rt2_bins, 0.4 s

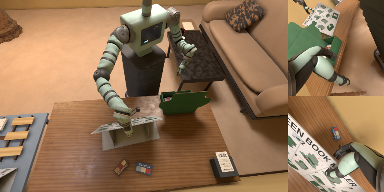R 515 -480 1015, -46 19 -87, 80 -33 -49, 43, tips 13 11 104, 18 67 105, 3 68 105. L 308 168 903, 1 0 -100, -40 92 0, 67, tips 13 1 105, 18 -79 106, 4 -79 105. Base. Camera 779 -574 1769, -43 33 -84, 58 81 2

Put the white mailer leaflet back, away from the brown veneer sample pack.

0 128 129 129 128 128 128 117 128 128 128 128 128 128 128 128 128 128 128 128 128 128 128 42 128 128 128 128 128 128 128 128 128 128 128 128
